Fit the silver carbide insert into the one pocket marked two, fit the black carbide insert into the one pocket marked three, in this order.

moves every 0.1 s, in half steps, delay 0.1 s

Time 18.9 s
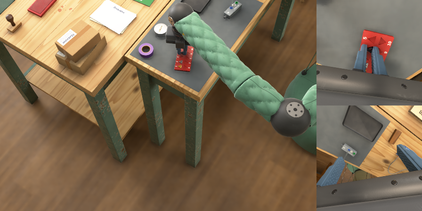C562 R528775565500600500482500598110e580774666 L501837486500600500598500482012e582786389

L502488496
L501484487499500497500
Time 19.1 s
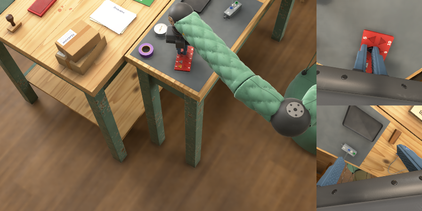C562 R528775565500600500482500598110e580774666 L501836486500600500598500482012e582786389

L501484478499500493500
L500490474500500491500
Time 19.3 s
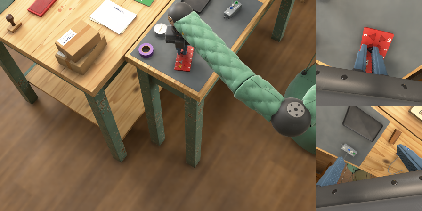C562 R528775565500600500482500598110e580774666 L501835484502600499598498482012e582785389

L500500476500500491500
L501504483
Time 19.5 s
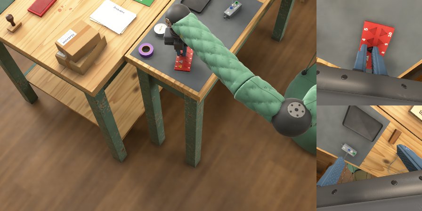C562 R528775565500600500482500598110e580774666 L500834482505600499598495482012e583785388

L501504494499500497500
L503500499
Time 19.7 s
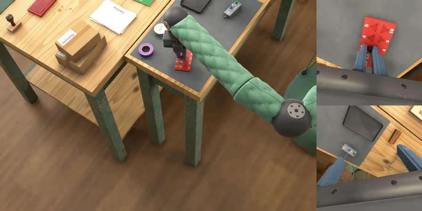C562 R528775565500600500482500598110e580774666 L500835480507600499598493482012e583786388

hold
hold
